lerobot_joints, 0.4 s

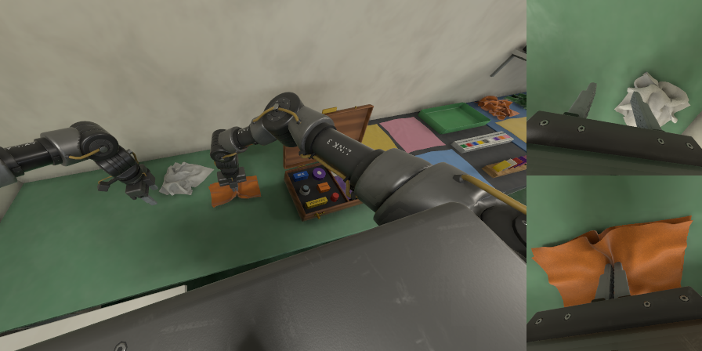R joints 81 -8 -128 61 -54 8 -12, 542 -16 13, 0 0 -100, -4 -100 0, 3. L joints 87 34 -111 87 -67 -1 53, 549 290 106, 0 0 -100, 100 -1 0, 58. Torso joints 822. Base. Camera 118 -21 706, 54 -17 -83, -29 -96 0
{"right_j1.pos": 80.9, "right_j2.pos": -8.3, "right_j3.pos": -127.5, "right_j4.pos": 61.0, "right_j5.pos": -53.6, "right_j6.pos": 8.1, "right_j7.pos": -12.3, "right_grip.pos": 3, "left_j1.pos": 87.4, "left_j2.pos": 33.9, "left_j3.pos": -111.0, "left_j4.pos": 87.3, "left_j5.pos": -67.2, "left_j6.pos": -1.0, "left_j7.pos": 52.8, "left_grip.pos": 53, "t1.pos": 822.2, "forward.pos": 0.0, "left.pos": 0.0, "turn_left.pos": 0.0}

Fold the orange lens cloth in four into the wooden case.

{"right_j1.pos": 81.1, "right_j2.pos": -8.2, "right_j3.pos": -127.3, "right_j4.pos": 61.3, "right_j5.pos": -53.8, "right_j6.pos": 8.2, "right_j7.pos": -12.3, "right_grip.pos": 5, "left_j1.pos": 87.4, "left_j2.pos": 33.8, "left_j3.pos": -111.0, "left_j4.pos": 87.1, "left_j5.pos": -67.2, "left_j6.pos": -1.0, "left_j7.pos": 52.7, "left_grip.pos": 53, "t1.pos": 822.0, "forward.pos": 0.0, "left.pos": 0.0, "turn_left.pos": 0.0}
